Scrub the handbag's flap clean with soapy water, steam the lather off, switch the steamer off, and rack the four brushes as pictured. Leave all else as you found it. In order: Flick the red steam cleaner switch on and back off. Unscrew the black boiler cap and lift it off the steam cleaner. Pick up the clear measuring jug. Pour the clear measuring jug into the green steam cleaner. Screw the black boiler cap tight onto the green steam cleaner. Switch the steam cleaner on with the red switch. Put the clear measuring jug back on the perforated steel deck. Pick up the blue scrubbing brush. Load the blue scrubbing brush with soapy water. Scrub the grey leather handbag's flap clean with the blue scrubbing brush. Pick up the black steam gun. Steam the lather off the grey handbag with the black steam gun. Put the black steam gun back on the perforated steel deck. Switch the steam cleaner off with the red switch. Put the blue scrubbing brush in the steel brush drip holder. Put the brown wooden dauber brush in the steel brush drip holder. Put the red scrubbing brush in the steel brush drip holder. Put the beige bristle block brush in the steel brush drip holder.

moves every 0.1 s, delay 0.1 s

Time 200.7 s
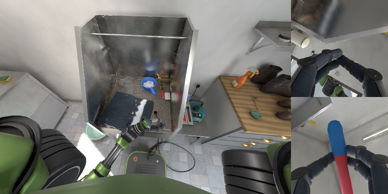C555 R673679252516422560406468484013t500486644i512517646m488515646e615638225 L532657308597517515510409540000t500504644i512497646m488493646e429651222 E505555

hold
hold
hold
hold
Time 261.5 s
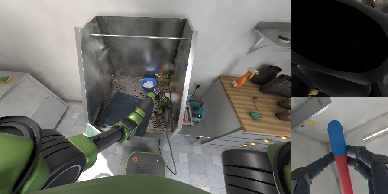C555 R673679251516422560406468484013t500486644i512517646m488515646e615638225 L548700354520596478595476481000t500499637i512499637m488485643e476643296 E505555

Lt500540508i500463510m500473503
L500504499t500551506i500451508m500462501
Lt500544500i500458502m500462498
L499499499t500523498i500470497m500486499
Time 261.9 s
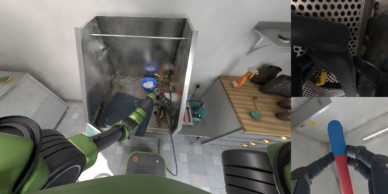C555 R673679251516422560406468484013t500486644i512517646m488515646e615638225 L549703355520596478595476481068t500543645i512460647m488456647e476642297 E505555

Lt500507499i500478497m500497500
Lt500502499i500484497m500505501
Lt500500499i500491498m500507501
Lt500499500i500495499m500508501
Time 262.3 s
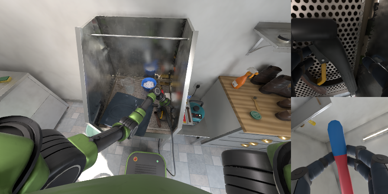C555 R673679252516422560406468484013t500486644i512517646m488515646e615638225 L549702355520596479595476481088t500550645i512443645m488447646e477642297 E505555

Lt500498500i500499499m500509500
Lt500497500i500501500
Lt500497501i500504501
Lt500497501i500507502
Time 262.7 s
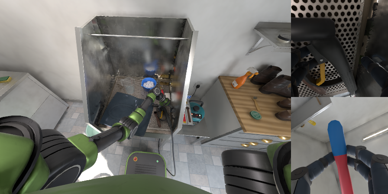C555 R673679252516422560406468484013t500486644i512517646m488515646e615638225 L549702355520596479595476481081t500547645i512442644m488456646e476642297 E505555

Lt500497501i500510502
Lt500497500i500511501
Li500511501m500502500
Li500509501
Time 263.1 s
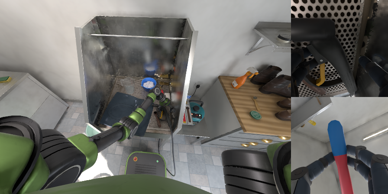C555 R673679251516422560406468484013t500486644i512517646m488515646e615638225 L549703355519596479595476481072t500543646i512451646m488457646e476642297 E505555

Li500507501m500501500
Li500505501
hold
Lt500501500
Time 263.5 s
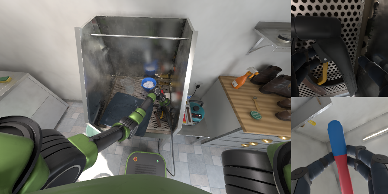C555 R673679251516422560406468484013t500486644i512517646m488515646e615638225 L549703355519596478595476481069t500543646i512456647m488457646e476642297 E505555

Li500501500
hold
Lt500501500i500499500
Lt500501500
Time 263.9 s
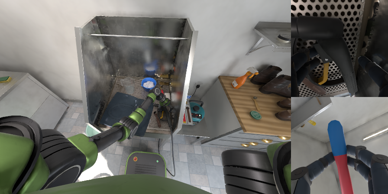C555 R673679251516422560406468484013t500486644i512517646m488515646e615638225 L549703355519596478595476481069t500543646i512457647m488457646e476642297 E505555

Li500498500
Lt500501500
Li500497501
Lt500501500i500496501
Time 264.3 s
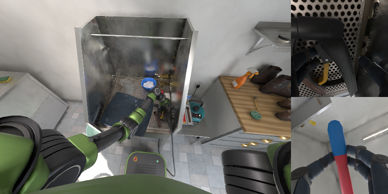C555 R673679251516422560406468484013t500486644i512517646m488515646e615638225 L549703355520596478595476481070t500544646i512457647m488457646e476642297 E505555

hold
Li500495500
hold
Li500494500
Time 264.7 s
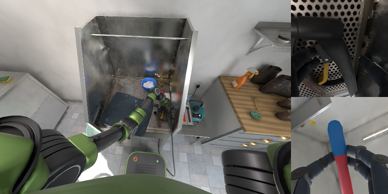C555 R673679251516422560406468484013t500486644i512517646m488515646e615638225 L549703355520596478595476481070t500544646i512457647m488457646e476642297 E505555

Li500494500
Li500493500
hold
Li500493500
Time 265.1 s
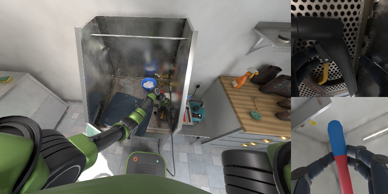C555 R673679251516422560406468484013t500486644i512517646m488515646e615638225 L549703355520596478595476481070t500544646i512456647m488457646e476642297 E505555

hold
Li500493500
hold
Lt500501499
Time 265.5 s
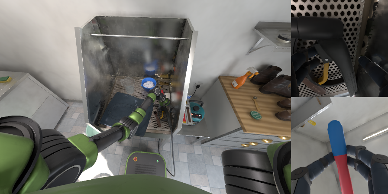C555 R673679251516422560406468484013t500486644i512517646m488515646e615638225 L549703355520596478595476481071t500544646i512455647m488457646e476642297 E505555

hold
hold
Lt500502500
hold
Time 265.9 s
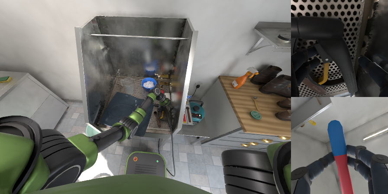C555 R673679251516422560406468484013t500486644i512517646m488515646e615638225 L549703355520596478595476481071t500544645i512455647m488457646e476642297 E505555

Li500493500
hold
hold
hold
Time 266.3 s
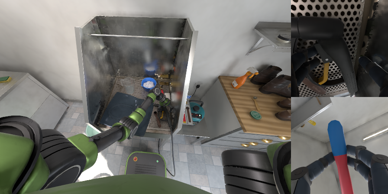C555 R673679252516422560406468484013t500486644i512517646m488515646e615638225 L549703355520596478595476481072t500544645i512454646m488457646e476642297 E505555

hold
hold
hold
hold
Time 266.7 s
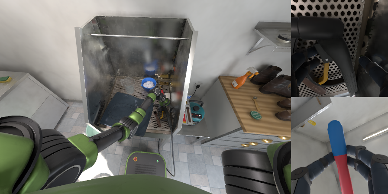C555 R673679252516422560406468484013t500486644i512517646m488515646e615638225 L549703355520596478595476481072t500544645i512454646m488457646e476642297 E505555

Li500494500
hold
hold
hold
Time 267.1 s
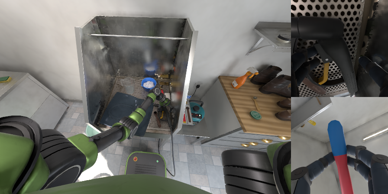C555 R673679252516422560406468484013t500486644i512517646m488515646e615638225 L549703355520596478595476481072t500544645i512454646m488457646e476642297 E505555

hold
hold
hold
hold
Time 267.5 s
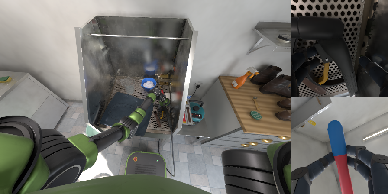C555 R673679252516422560406468484013t500486644i512517646m488515646e615638225 L549703355520596478595476481072t500544645i512454646m488457646e476642297 E505555

Lt500500501
hold
hold
L499501499
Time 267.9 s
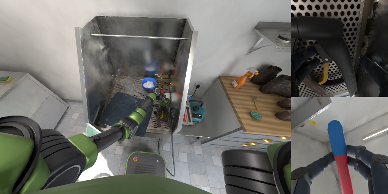C555 R673679252516422560406468484013t500486644i512517646m488515646e615638225 L549703355520596478595476481072t500545646i512453646m488457646e476642297 E505555

hold
Lt500500499i500496500
Li500496501
hold
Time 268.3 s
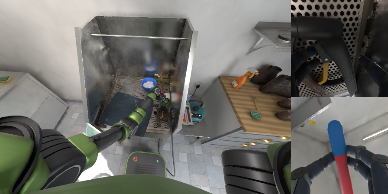C555 R673679252516422560406468484013t500486644i512517646m488515646e615638225 L549703355520596478595476481072t500544646i512453646m488457646e476642297 E505555

Li500496501
Li500496501
hold
Li500497500
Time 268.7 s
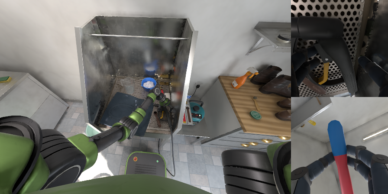C555 R673679252516422560406468484013t500486644i512517646m488515646e615638225 L549703355519596479595476481071t500543645i512454647m488457646e476642297 E505555

hold
Lt500502500
hold
hold
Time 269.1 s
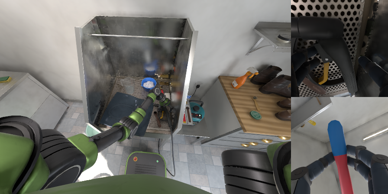C555 R673679252516422560406468484013t500486644i512517646m488515646e615638225 L549703355519596479595476481072t500544645i512454647m488457646e476642297 E505555

hold
hold
hold
hold
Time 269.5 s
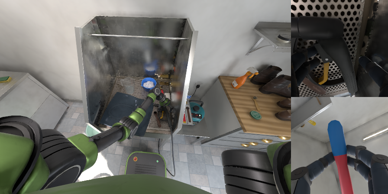C555 R673679252516422560406468484013t500486644i512517646m488515646e615638225 L549703355519596479595476481072t500544646i512454647m488457646e476642297 E505555

hold
hold
Li500498500
hold
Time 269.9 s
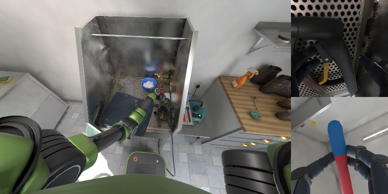C555 R673679252516422560406468484013t500486644i512517646m488515646e615638225 L549703355519596479595476481072t500544646i512454647m488457646e476642297 E505555

Lt500500499
hold
hold
Lt500501500
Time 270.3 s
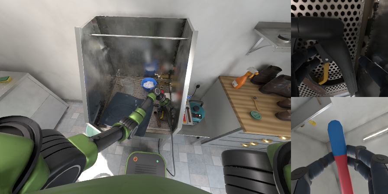C555 R673679252516422560406468484013t500486644i512517646m488515646e615638225 L549703355519596479595476481071t500543645i512454646m488457646e476642297 E505555

hold
hold
hold
hold
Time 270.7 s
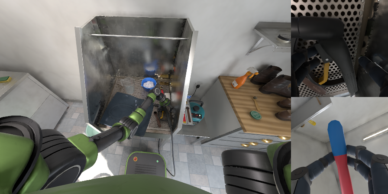C555 R673679252516422560406468484013t500486644i512517646m488515646e615638225 L549703355519596479595476481071t500544645i512454646m488457646e476642297 E505555

Lt500501500
Lt500501501
hold
hold
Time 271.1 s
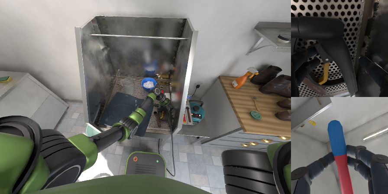C555 R673679252516422560406468484013t500486644i512517646m488515646e615638225 L549703355520596478595476481072t500545646i512454646m488457646e476642297 E505555

hold
Li500499500
hold
hold
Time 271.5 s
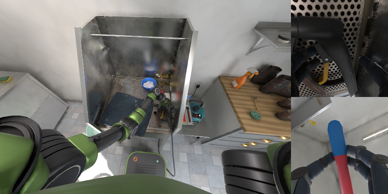C555 R673679252516422560406468484013t500486644i512517646m488515646e615638225 L549703355519596478595476481073t500545646i512454646m488457646e476642297 E505555

Lt500499500i500499501
hold
Lt500499499
hold
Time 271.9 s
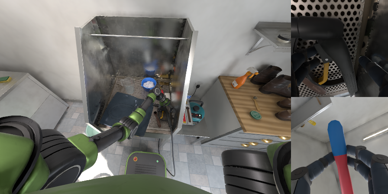C555 R673679252516422560406468484013t500486644i512517646m488515646e615638225 L549703355519596479595476481072t500544646i512454647m488457646e476642297 E505555

hold
Li500499500
hold
Lt500501500
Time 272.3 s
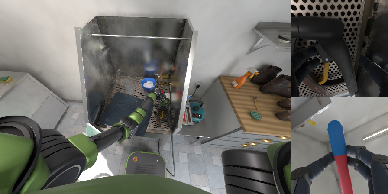C555 R673679252516422560406468484013t500486644i512517646m488515646e615638225 L549703355519596479595477481071t500543645i512454647m488457646e476642297 E505555

Li500500501
hold
Lt500501500
hold
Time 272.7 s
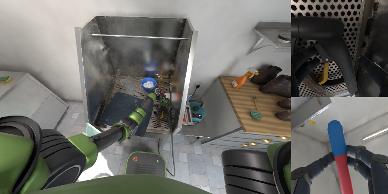C555 R673679252516422560406468484013t500486644i512517646m488515646e615638225 L549703355519596479595477481071t500544645i512454647m488457646e476642297 E505555

Lt500502500
hold
Li500499500
hold
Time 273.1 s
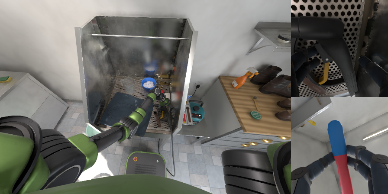C555 R673679252516422560406468484013t500486644i512517646m488515646e615638225 L549703355519596479595477481072t500544645i512454647m488457646e476642297 E505555

hold
hold
Li500499500
Li500499500
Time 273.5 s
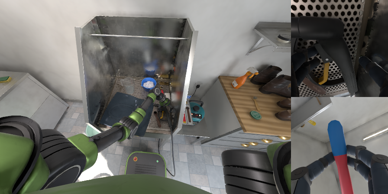C555 R673679252516422560406468484013t500486644i512517646m488515646e615638225 L549703355519596479595476481072t500545645i512454647m488457646e476642297 E505555

Li500500499
Lt500499500i500502500m500502500
L500497501t500495500i500505500m500505500
L500493503i500506500m500505500
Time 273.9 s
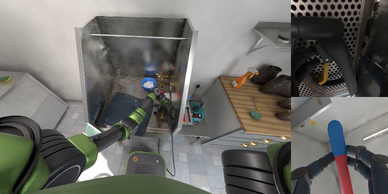C555 R673679251516422560406468484013t500486644i512517646m488515646e615638225 L549703355520596478595476481070t500544645i512455646m488459646e476642297 E505555

L501491507t500495500i500506500m500505500
L501492511t500496500i500505500
L502495513t500499500i500501500m500501500
L503496515t500493499i500505500m500505500
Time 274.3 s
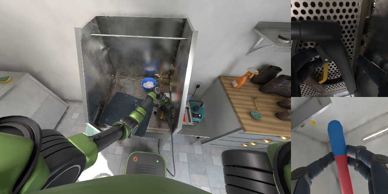C555 R673679251516422560406468484013t500486644i512517646m488515646e615638225 L550701357520596478595476481060t500538645i512460646m488463646e477640300 E505555

L503498515t500487498i500510499m500510499
L504498516t500485497i500512499m500511498
L503499515t500505501i500502500m500497500
L503498515i500498501
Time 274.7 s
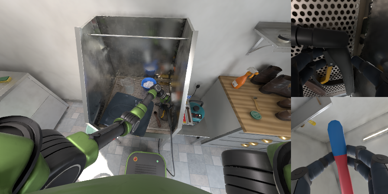C555 R673679251516422560406468484013t500486644i512517646m488515646e615638225 L551700362520596478595476481039t500526643i512468646m488472645e480635305 E505555

L502498511t500513502i500495501
L502498507t500510501
Lt500508500i500497500
Li500497500
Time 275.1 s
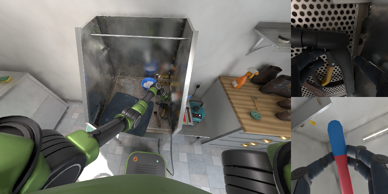C555 R673679251516422560406468484013t500486644i512517646m488515646e615638225 L552700366520595478595475481055t500537646i512465647m488464646e481632309 E505555

hold
hold
hold
Li500496500
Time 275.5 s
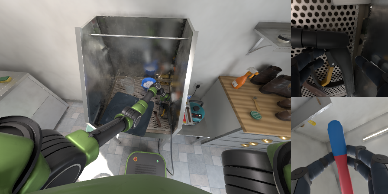C555 R673679252516422560406468484013t500486644i512517646m488515646e615638225 L552701366520595478595475481056t500538646i512465647m488464646e481632309 E505555

Lt500504499
hold
hold
hold
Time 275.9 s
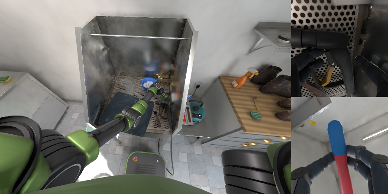C555 R673679252516422560406468484013t500486644i512517646m488515646e615638225 L552701366521595478595475481055t500537646i512465647m488464646e481632309 E505555

Lt500505499
hold
Li500496500
hold
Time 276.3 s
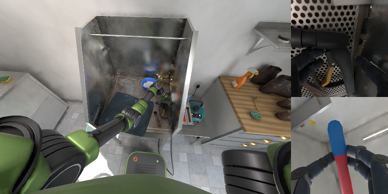C555 R673679252516422560406468484013t500486644i512517646m488515646e615638225 L551701366521595478595475481055t500537645i512465646m488464646e481632309 E505555

hold
Li500495501
hold
L500494498
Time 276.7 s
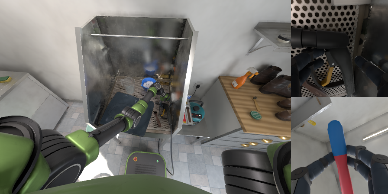C555 R673679252516422560406468484013t500486644i512517646m488515646e615638225 L551701366521595478595475481055t500537645i512465647m488464646e481632309 E505555

L497488496
L495481495t500506500
L493476494t500504500i500499500
L490471493t500502500i500503499
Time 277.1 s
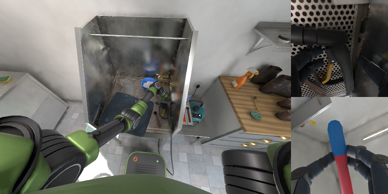C555 R673679251516422560406468484013t500486644i512517646m488515646e615638224 L550697365520595478595475481062t500541645i512460647m488464646e479635306 E505555

L486468493t500498500
L485465493t500496500
L485466493t500495500
L489476495i500501500
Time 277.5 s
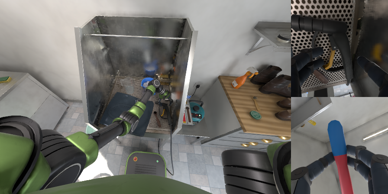C555 R673679251516422560406468484013t500486644i512517646m488515646e615638225 L546685363520596479595476481058t500539645i512463646m488464646e476639303 E505555

hold
L497495498
L499498499
hold
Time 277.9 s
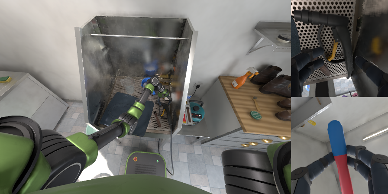C555 R673679251516422560406468484013t500486644i512517646m488515646e615638225 L544682362520596478595476481056t500537645i512464646m488464646e475639302 E505555

hold
hold
hold
L499498498
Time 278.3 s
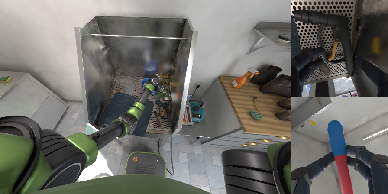C555 R673679251516422560406468484013t500486644i512517646m488515646e615638225 L544682362520596478595476481056t500537645i512464646m488464646e475639302 E505555

hold
hold
hold
hold
